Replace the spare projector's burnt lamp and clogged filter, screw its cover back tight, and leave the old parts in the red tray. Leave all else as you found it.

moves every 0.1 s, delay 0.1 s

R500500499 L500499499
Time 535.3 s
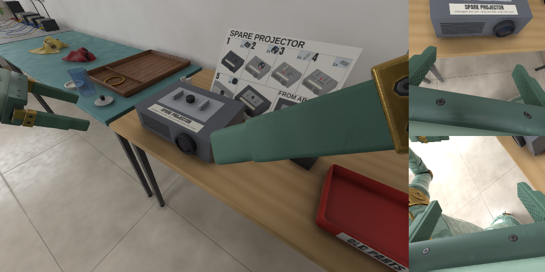C546 R516531274433565536571543556110e607542264 L437555320560565547562500422110e379580263

R500498499 L500498499
R500494499e503492495 L500494499e498493497
R499489498e504485490 L499489499e497487495
R499484497501500500500e504481488 L499484498501500500500e496482494
R500481498e504479487 L500481498e496479494
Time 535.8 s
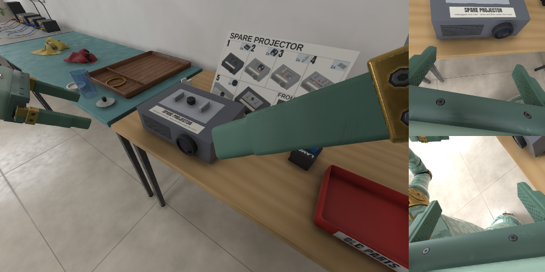C546 R516531275433565536571543556110e609541263 L437555321560565547562500422110e379580264

R500478499e503475486 L500477499e495474495
R500474499e502472487 L499474499e494471496
R500475499e501475488 L499475499e495473496
R500478500e501477488 L500478499e497476495
R500478499e501478488 L500478499e497476495
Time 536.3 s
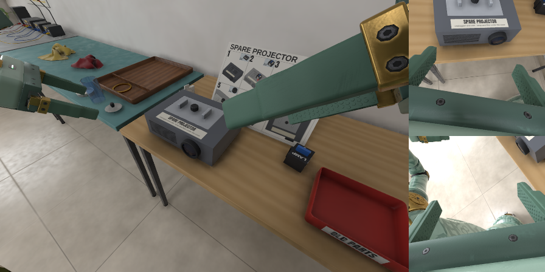C546 R518529281433564536571542557110e612539262 L439554327560564547562500421110e378577268

R500478499e500478489 L500478499e497476495
R500478500e500477489 L500478499e497476495
R501478500e500477489 L500478500e497476496
R501478499e500477490 L500478500e497475496
R500480499e500479491 L500479500e498477496
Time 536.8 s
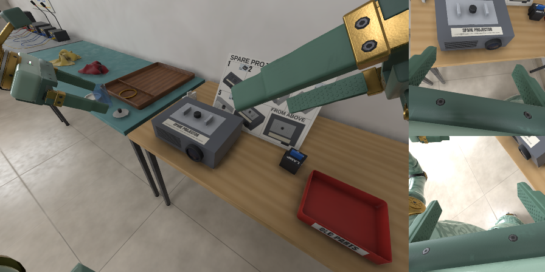C546 R520530286433564536571543557110e614539262 L441554333560564547562500421110e379575271

R500480500e499478491 L500480499e498478496
R500480500e500479491 L500480499e498478496
R500479500e499478491 L500479500e498477496
R500479500e499478491 L500479500e497476496
R500479500e499478492 L500479500e497476496
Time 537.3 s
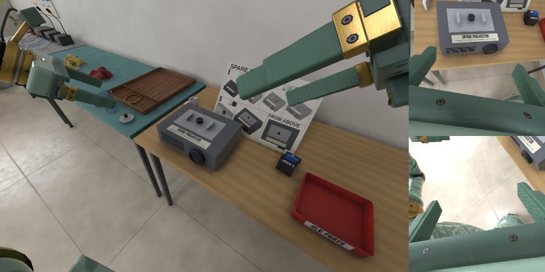C546 R522530292432564536571543557110e616539262 L443555338560564547562500422110e379574275

R500480500e499479492 L500480499e498477496
R501479500e499477492 L500478500e498476496
R501478500e500477492 L500478500e498475496
R500478500e499477493 L500478500e497475496
R500478500e499477493 L500479500e497474497
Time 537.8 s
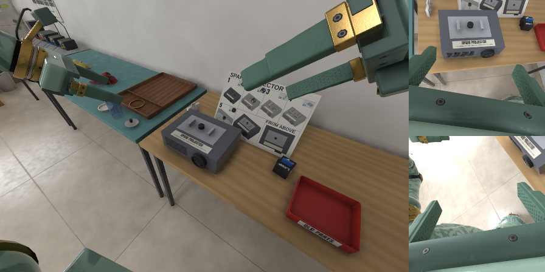C546 R524531296432564536571543557110e617539262 L445555343560564547562500422110e380572277

R501479500e500477493 L500479500e497475497
R501482500e500480493 L500482500e498478497
R500485500e500482494 L500484500e499481496
R500488500e500484494 L500488500e500485496
R500492500e501489496 L500493500e500490497
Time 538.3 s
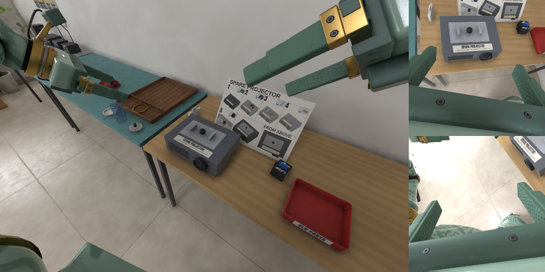C546 R525532300432564536571543557110e618538262 L446556347560565547562500421110e380570279

R500497500
L500500500499500500500
hold
hold
R500499499
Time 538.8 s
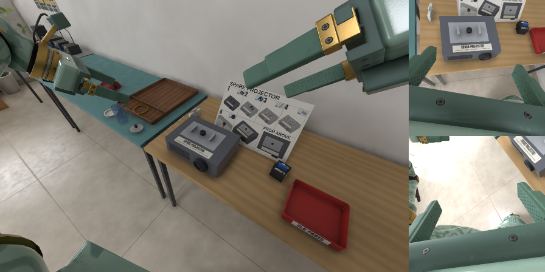C546 R525533301432564536571543556110e619538261 L446558347560565547562499422110e380569278

B501502499
B504507497
B508513494
B512520490
B515527487
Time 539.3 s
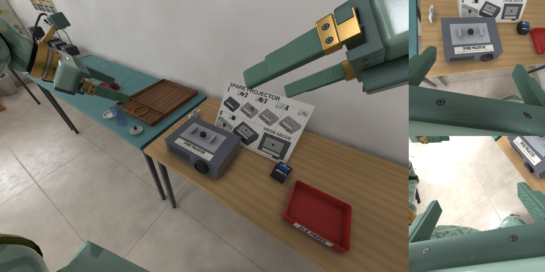C546 R525533301432564536571543557110e619538261 L446557347560565547562500422110e380569278

B518532484
B522537482
B525541480
B527545478
B528549476
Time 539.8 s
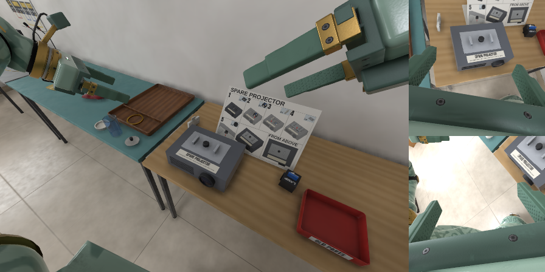C546 R525533301432564536571543557110e620538260 L446557347560565547562500422110e381569276

B530551475
B531551475
B530551476
B529550476
B528548477
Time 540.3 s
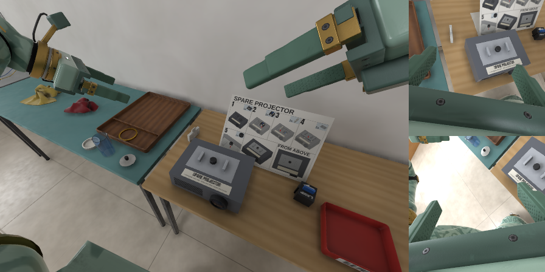C546 R525533301432564536571543556110e620537259 L446558347560565547562499422110e381569275

B527545478
B524541480
B522537482
B519531484
B515526488
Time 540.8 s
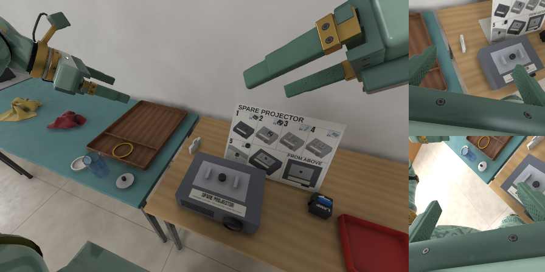C546 R525533301433565536571543556110e620537260 L446558347560565547562499421110e381569276

B511520491
B507513493
B504507497
hold
hold
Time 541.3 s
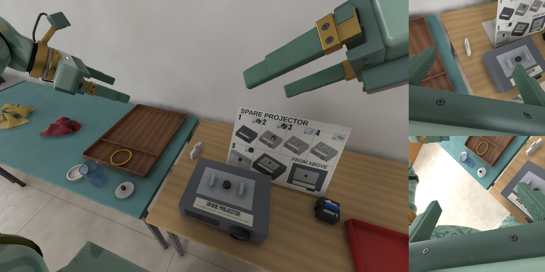C546 R525533301432565536571543556110e619537261 L446558347560565547562499421110e380569278

hold
hold
hold
hold
R497499498499499502500
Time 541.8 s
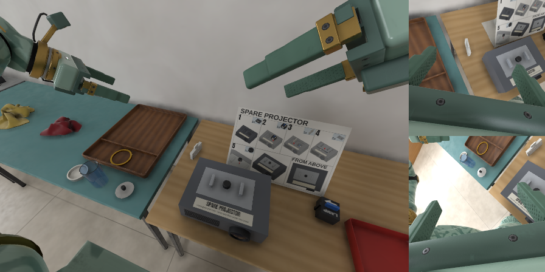C546 R525533301432564536571543557110e619537261 L446557347560565547562499422110e380569279

R492498496498498504500e498501502
R487497495497497507500e498502502
R483495493495496510500e496504504
R480493491493495512500e496507505
R477490490491494515500e495509506
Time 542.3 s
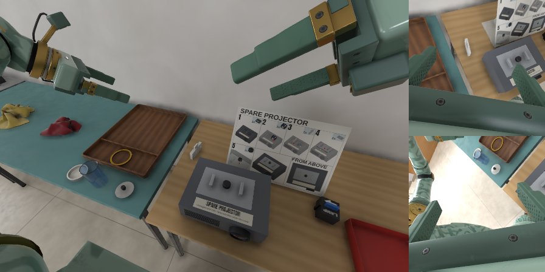C546 R519531298423558528562555557110e618539262 L446557347560565547562499422110e380569279

R475487489489493518500e495511506
R474483488487493521500e494511506
R474477487484494524500e493514507
R476472489481494526500e491516508
R479467493478495529500e490518508
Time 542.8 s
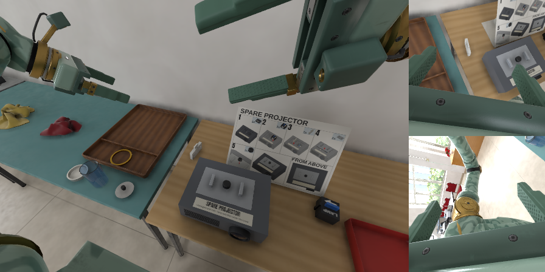C546 R505521292404529506528586543110e614544266 L446557347560565547562499422110e380569279

R484463499475496530500e489519508
R489461506471497531500e488520508
R495461515467498532500e488521507
R501464526463499533500e486522507
R507472537460501533500e485523506
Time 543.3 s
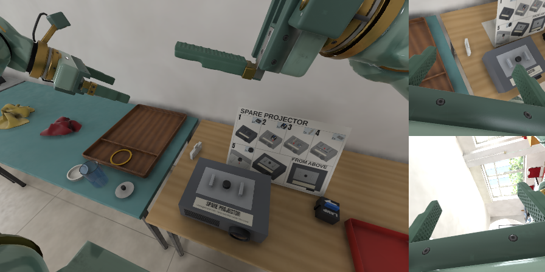C546 R499501296404473501473596490110e608553270 L446557347560565547562500422110e380569279

R511483548457503532500
R513497556455503529500
R514513561453504527500
R513531564451506525500e482524503
R510550562450507522500
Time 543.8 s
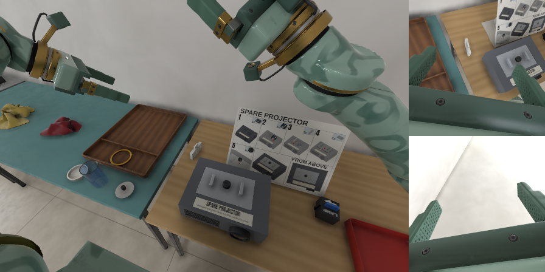C546 R504499325430445546432531433110e600565273 L446557347560565547562500422110e380569279

R505567557449507518500
R502579548450508514500
R501590538450509509500
R500599527450510504500
R500602515452510499500e484509501
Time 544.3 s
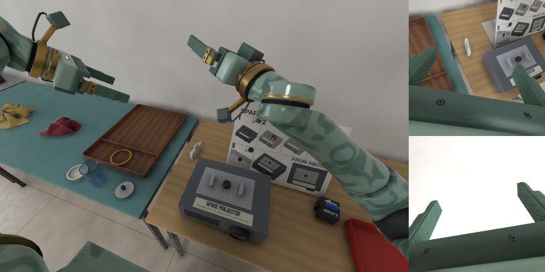C546 R506541352450497587425452455110e589577273 L446557347560565547562500422110e380569279

R502600503455509495500
R506595493457508491500
R510587484459506489500
R513576477463505487500
R514564473467503487500
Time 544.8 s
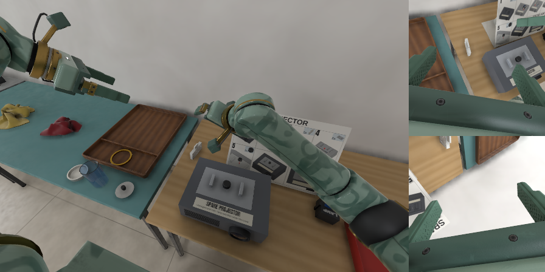C546 R509593350469569566414450511110e581582274 L446558347560565547562499422110e380569279

R515553471470501487500
R515543471473500488500e489499504
R515533474477499489500e490500503
R513526475480498490500e491499503
R512520478483498492500e492498503
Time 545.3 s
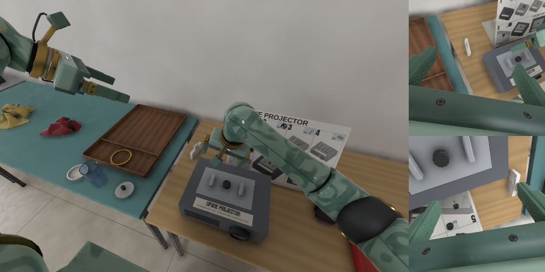C546 R517618334489597523406482529110e576582275 L446557347560565547562499422110e380569279

R510515482485498493500e493498502
R508511486489498495500e494498503
R506507490492499496500e496499501
R504504493495499497500
R502502496
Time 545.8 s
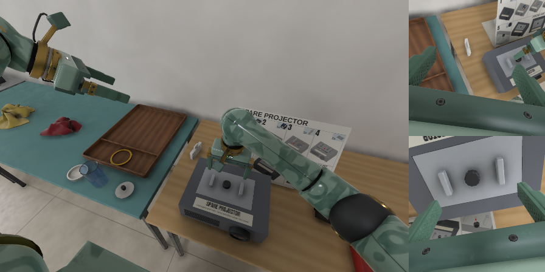C546 R522625327499600502404499528110e573582275 L446558347560565547562499422110e380569279

R501500499499500500500
hold
hold
hold
R499499499500500500460
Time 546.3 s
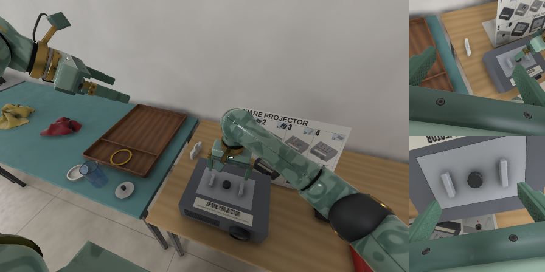C546 R522626326500600500404500527110e573581276 L446558347560565547562499422110e380569279

R500499499500500500460
R500500500500500500460
R500500500500500500472
hold
hold
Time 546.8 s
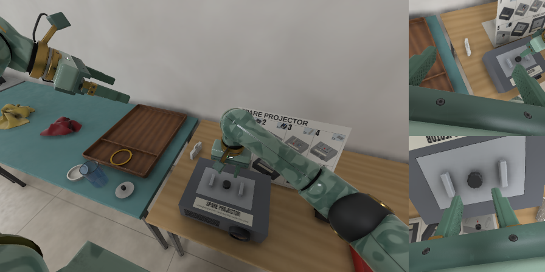C546 R522626326500600500404500527042e572581276 L446558347560565547562499422110e380569279

R501504499
R501514498
R501522498
R501526498
R501526498
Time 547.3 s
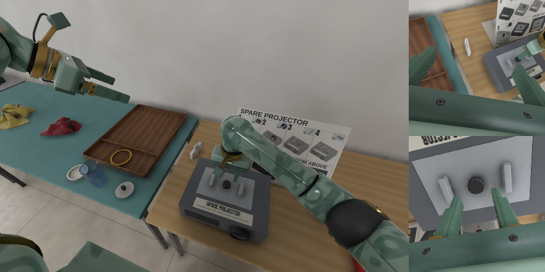C546 R522633326500600499404500527042e572584274 L446558347560565547562499422110e380569279

R501523499
R501518500
R500517499
R500514499
R500507500501500500500
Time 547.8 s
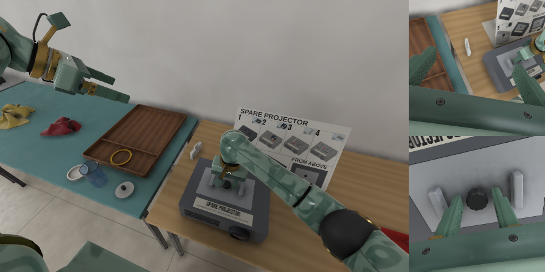C546 R523644325500600499404500527042e570589271 L446558347560565547562499422110e380569279

hold
hold
R501499499500500500460
R501499499500500500460
R500500500500500500460
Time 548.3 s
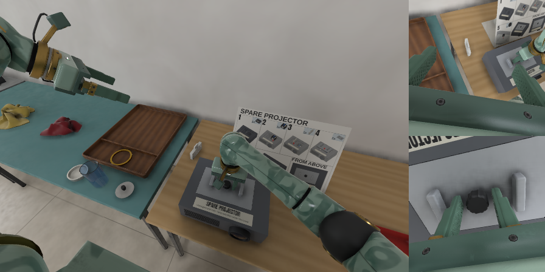C546 R523645325500600500404500527030e570590270 L446558347560565547562499422110e380569279

R500500500500500500490
R500500500500500500490
R500500500500500500490
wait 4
R500500500500479499500
R500500500500457499500
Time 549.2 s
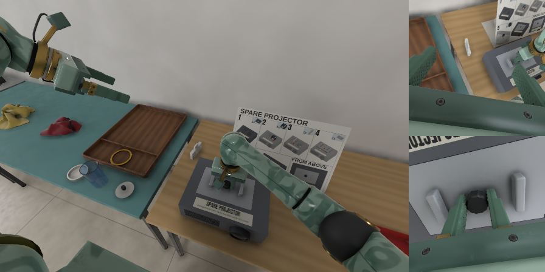C546 R523645325500600500403500523029e570590271 L446558347560565547562499422110e380569279

R500500500500450499500
R500500500500450499500
R500499500500450499500
R500499500500449499500
R499499500500450499500
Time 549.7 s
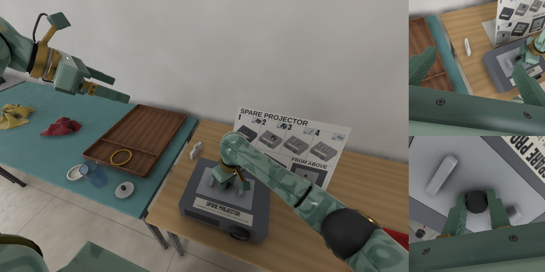C546 R523645325500600500425500434029e571589271 L446558347560565547562499422110e380569279

R499499500501450500500
R499499500501450500500
R499499499500449500500
R499499499500449500500
R499499499501450500500
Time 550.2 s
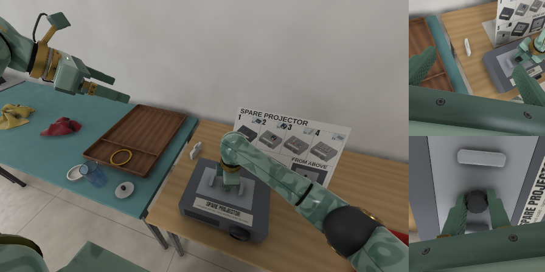C546 R523645325500600500511500401029e571588272 L446558347560565547562499422110e380569278

R499499499501450500500
R499499499500450500500
R499499498500450500500
R499499498500450500500
R499499498500450500500
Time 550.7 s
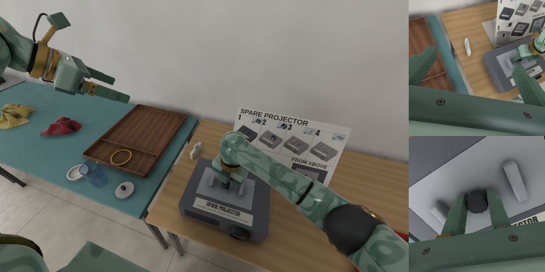C546 R523645325500600500588500452029e572587272 L446558347560565547562499422110e380569278

R499499498500450500500
R500499498500450500500
R500499498500449499500
R500499498500450499500
R500499498500450499500
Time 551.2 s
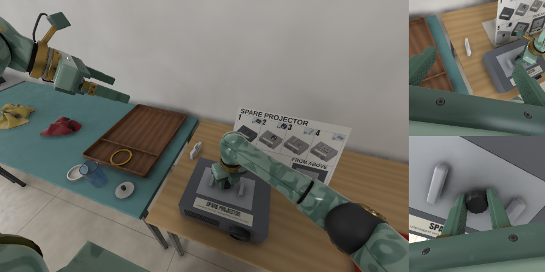C546 R523645325500600500589500545029e572586273 L446558347560565547562499422110e380569278

R501499498500450499500
R501499498500453499500
R501499498500471499500
R501499499500490499500
hold
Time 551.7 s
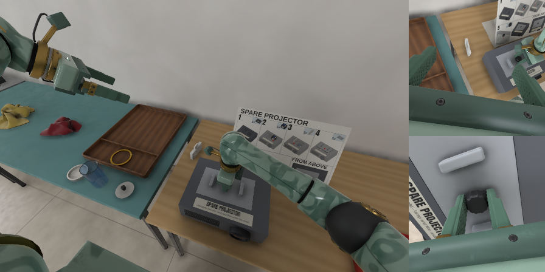C546 R522645325500600500536500593029e572586273 L446558347560565547562499422110e380569278

hold
R501499499500501500513
R501499499500506500500
R501499499500525500500
R501499499500544500500
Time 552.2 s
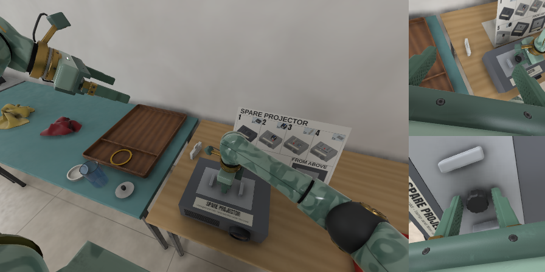C546 R522645325500600500543500590042e572586273 L446558347560565547562499422110e380569279

R501500499500553500500
R500500500500554500500
R500500500500553500500
R500499499500554500500
R500499499500554500500
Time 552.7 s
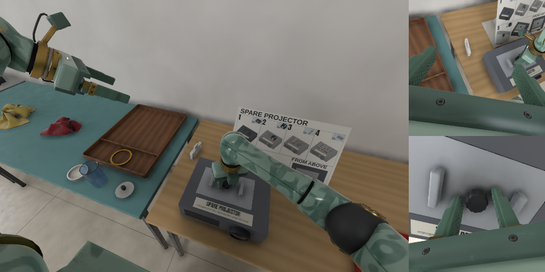C546 R523645325500600500599500513042e572586273 L446558347560565547562499422110e380569279

R500500500500554500500
R500500500500554500500
R500500499500554500500
R500500499500554500500
R500499500500553500500
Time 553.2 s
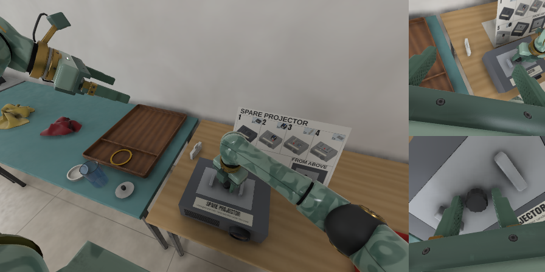C546 R523645325500600500561500421042e572587272 L446558347560565547562499422110e380569279

R500499500500553500500
R500500499500554500500
R500500499500554500500
R500499500500553500500
R500499500500554500500
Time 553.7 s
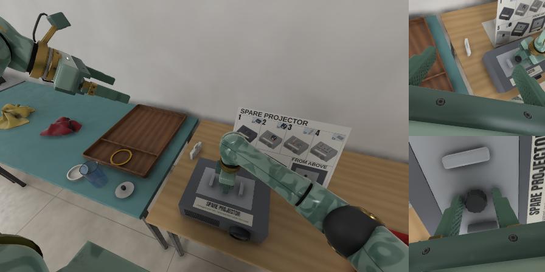C546 R523645325500600500463500407042e571587272 L446558347560565547562499422110e380569279

R500500499500553500500e498505497
R500500499500554500500
R500499500501553501500
R500499500501554500500
R500500499500553500500
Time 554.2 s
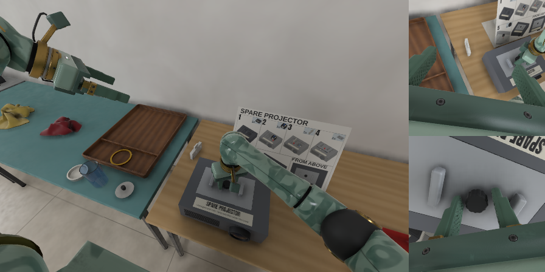C546 R523645325500600501401500483042e570589271 L446557347560565547562499422110e380569279

R500500499500553501500
R500500500500553501500
R500500500500554500500
R500499499500553500500
R500499499500554500500
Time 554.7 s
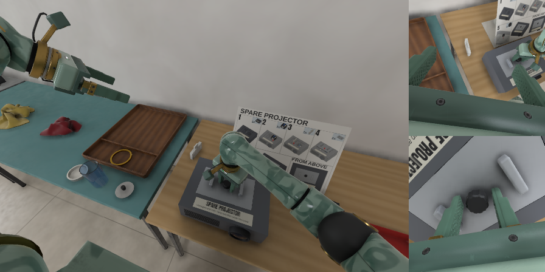C546 R523645325500600500435500576042e569590270 L446557347560565547562499422110e380569279

R500500500500550500460
R500500500500530500460
R500500499500505500471
R500500499500477500500
R500500499500456500500
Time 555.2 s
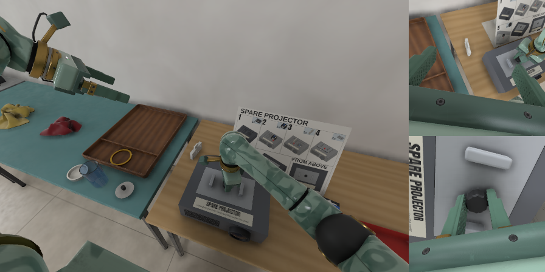C546 R523645325500600500480500598029e568591270 L446557347560565547562499422110e380569279

R500500499500447500500
R500500499500447500500
R500500499500447500500
R500499499500446500500
R500499499500446500500
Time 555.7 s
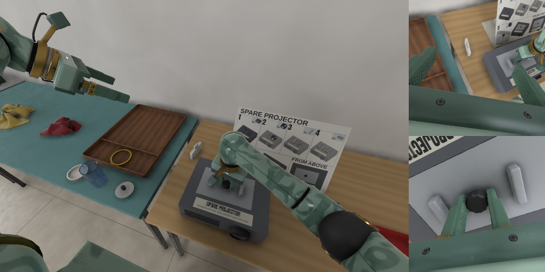C546 R523645325500600500407500536029e569590270 L446557347560565547562499422110e380569279

R500499499500447500500
R500499499500446500500
R500499500500447500500
R500499500500447500500
R500499499500446500500
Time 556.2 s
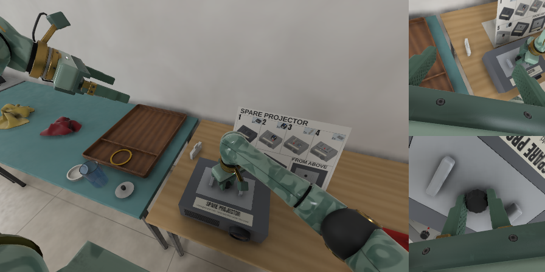C546 R523645325500600500421500439029e570589271 L446557347560565547562499422110e380569279

R500499499500445500500
R500499499500446500500
R499499499500447500500
R499499499500446499500
R499499499500447499500
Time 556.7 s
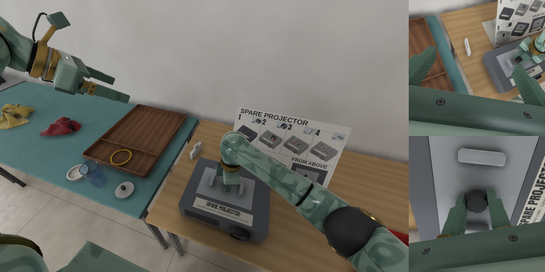C546 R523645325500600500513500401029e571588272 L446557347560565547562499422110e380569279

R500499499500447500500
R500499499500446500500
R500499499500446499500
R500499499500447499500
R500499499499447499500
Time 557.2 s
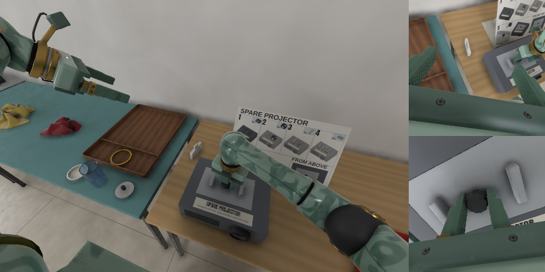C546 R523645325500600501592500460029e572587272 L446557347560565547562499422110e380569278

R500499499499446499500
R500499499500447499500
R500499499500446499500
R500499499500446499500
R500499499500447499500
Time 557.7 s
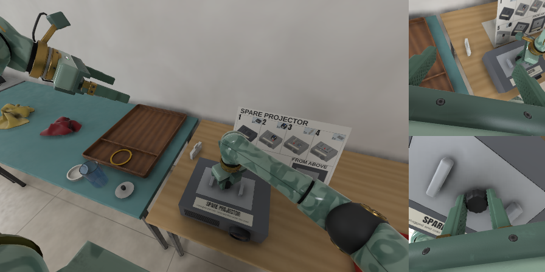C546 R523645325500600500581500558029e572586273 L446557347560565547562499422110e380569278

R500499499500450499500
R500499499500470499500
R501499499500489500500
hold
hold
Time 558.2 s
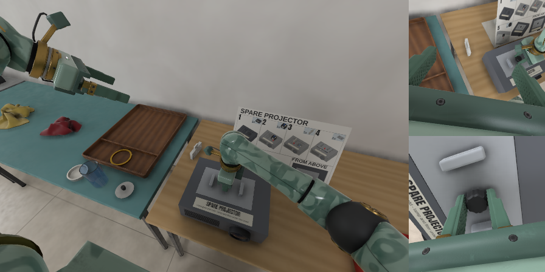C546 R523645325500600500535500594029e572586273 L446557347560565547562499422110e380569278

R500499499500502500513
R500499499501506500500
R501499499501525500500
R501499500500544500500
R500500500500552500500
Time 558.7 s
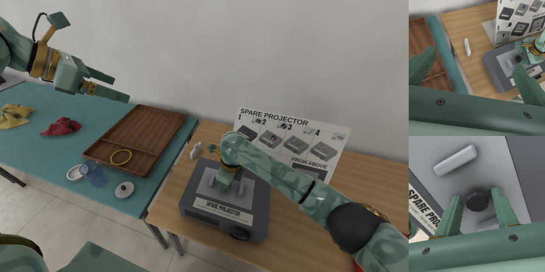C546 R523645325500600500559500581042e573586273 L446557347560565547562500422110e380569279

R500500500500554500500
R500499500500554500500
R500499499500553500500
R500500499500553500500
R500500500500554500500
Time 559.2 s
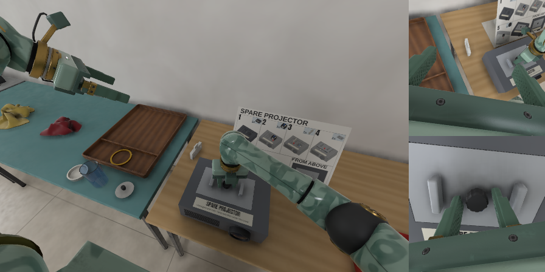C546 R523645325500600500600500492042e572586273 L446557347560565547562499422110e380569279

R500500500500553500500
R500500499501554500500
R500499499501554500500
R500499500500554501500
R500500500500553501500
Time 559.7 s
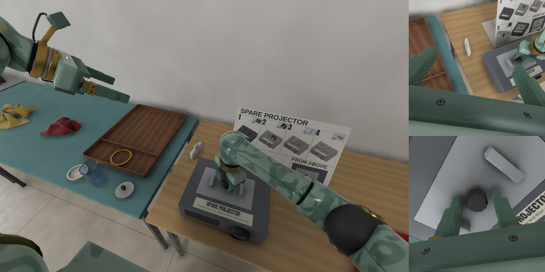C546 R523644325500600500544500410042e572587272 L446557347560565547562499422110e380569279

R500500499500553500500
R500499499500554500500
R500499500500554500500
R500500500500554500500
R500500499500553501500
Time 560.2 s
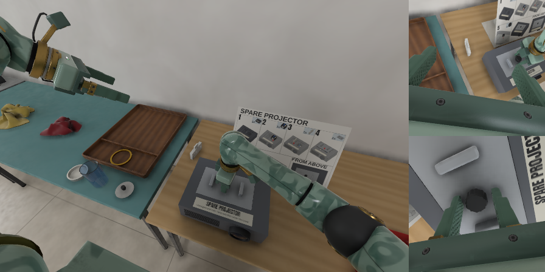C546 R523645325500600500445500416042e571587272 L446557347560565547562499422110e380569279

R500499499500553501500
R501500500500553500500
R500500500500553500500e496504497
R499500499500553500500
R500499499500554500500
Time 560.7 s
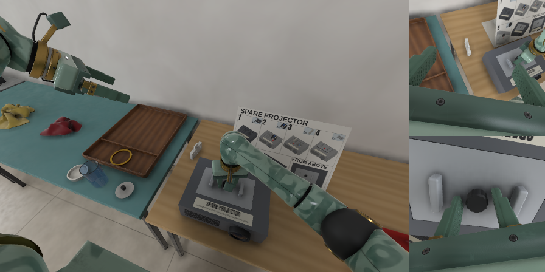C546 R523645325500600500400500503042e570589271 L446557347560565547562499422110e380569279

R500499500500554500500
R500500500500553500500
R500500499501554500500
R500500499501553500500
R500499499500550501460
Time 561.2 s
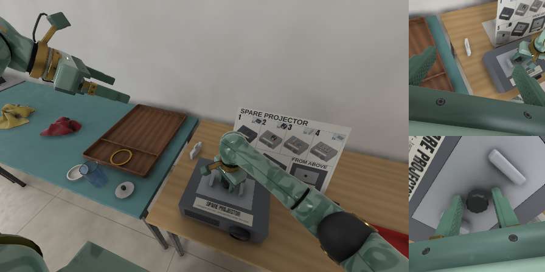C546 R523645325500600500451500587042e569590270 L446558347560565547562499422110e380569279

R500499500500530501460
R500500499500505500471
R501500499500477500500
R501500499500456500500
R500499499500447499500
